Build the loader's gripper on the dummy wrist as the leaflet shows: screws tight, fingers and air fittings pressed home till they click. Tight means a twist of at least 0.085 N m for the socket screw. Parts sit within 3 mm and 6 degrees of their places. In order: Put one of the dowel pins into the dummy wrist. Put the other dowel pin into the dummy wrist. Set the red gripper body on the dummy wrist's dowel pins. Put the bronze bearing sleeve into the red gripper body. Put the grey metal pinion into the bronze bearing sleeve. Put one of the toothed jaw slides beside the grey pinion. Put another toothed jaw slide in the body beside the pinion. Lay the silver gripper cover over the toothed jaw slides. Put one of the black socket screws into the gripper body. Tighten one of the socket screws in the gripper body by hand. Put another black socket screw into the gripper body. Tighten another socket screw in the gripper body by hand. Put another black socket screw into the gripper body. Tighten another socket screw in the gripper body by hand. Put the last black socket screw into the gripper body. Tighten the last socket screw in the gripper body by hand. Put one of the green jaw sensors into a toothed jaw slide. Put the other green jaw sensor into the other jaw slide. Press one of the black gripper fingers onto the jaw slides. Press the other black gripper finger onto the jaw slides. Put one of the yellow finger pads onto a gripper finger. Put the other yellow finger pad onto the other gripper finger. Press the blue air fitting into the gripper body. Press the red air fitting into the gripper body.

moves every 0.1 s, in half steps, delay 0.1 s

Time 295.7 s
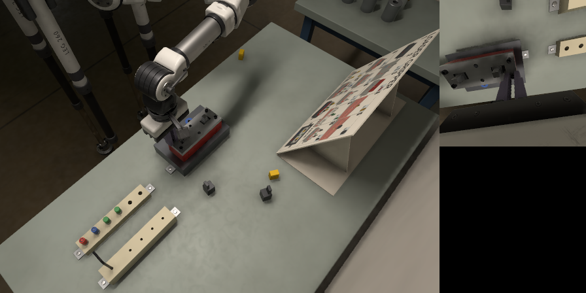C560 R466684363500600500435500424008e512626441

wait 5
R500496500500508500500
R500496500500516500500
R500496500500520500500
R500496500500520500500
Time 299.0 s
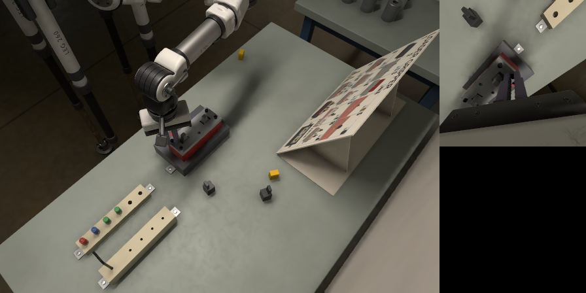C560 R466684363500600500403500474009e512627441

R500498500500522500500
R498498501500520500500
R498498501500516500500
R498498501500510500500
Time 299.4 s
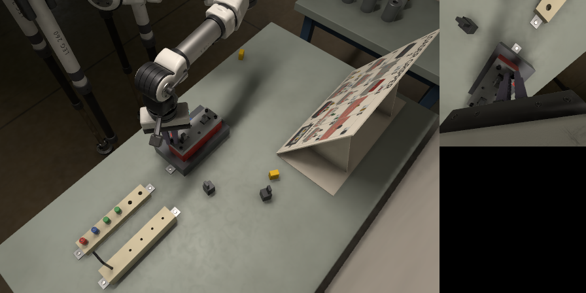C560 R466684363500600500401500488009e512627440

R500498500500508500500
R500498500500508500500
R500498500500508500500
R500498500500508500500
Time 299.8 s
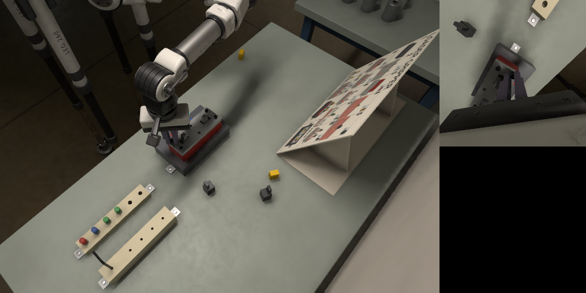C560 R466684363500600500400500495009e512627440

R500498500500512500500
R498498501500518500500
R498498501498520501500
R500498500498522501500
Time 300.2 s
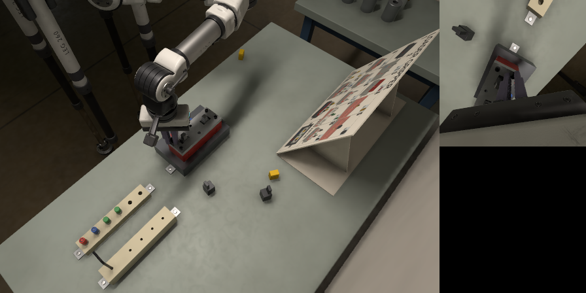C560 R466684363500600500400500502009e512627440

R500498500500522500500
R500498500500520500500
R500498500500520500500e500508500
R500498500500520500500
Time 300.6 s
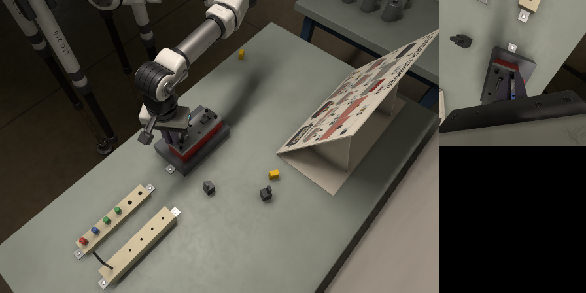C560 R466683363500600500401500516009e512628441

R500498500500520500500
R500498500500518500500
R500498500500512500500
hold
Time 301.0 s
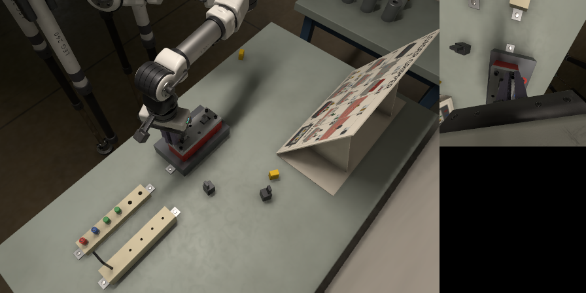C560 R466683363500600500404500529009e512629441

hold
R500498500500500500510
R500498500500500500506
hold
hold
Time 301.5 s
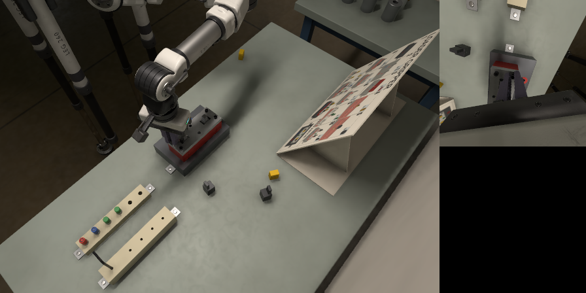C560 R466683363500600500405500532016e512629441

hold
hold
R500500500500496500500
R500500500500476500500
R500500500500450500500
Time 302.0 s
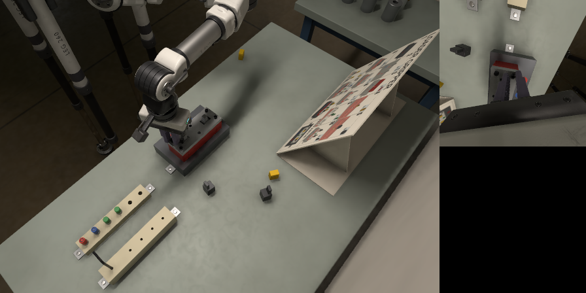C560 R466683363500600500405500531015e512629441

R500500500500420500500
R500500500500400500500
R500500500500388500500
R500500500500386500500
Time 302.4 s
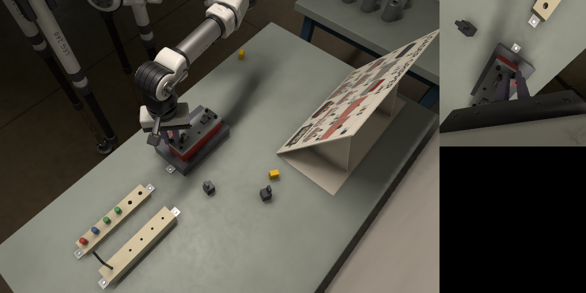C560 R466683363500600500402500482015e512627441

R500500500500384500500
R500500500500384500500
R500500500500386500500
R500500500500386500500
